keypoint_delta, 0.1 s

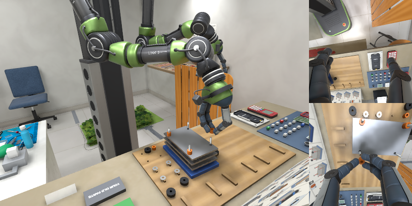R 162 292 489, -3 100 3, -58 -4 81, 5, tips 0 -11 145, 12 10 146, -12 10 146. L 273 208 889, 0 100 0, 97 0 26, 126, tips 0 75 145, 12 -74 147, -12 -74 147. Base. Camera 429, -2 37 93, 100 7 0

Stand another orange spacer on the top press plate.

R502501500498500503504501495t500503499i500497499m500497499 L500500500 B500500500
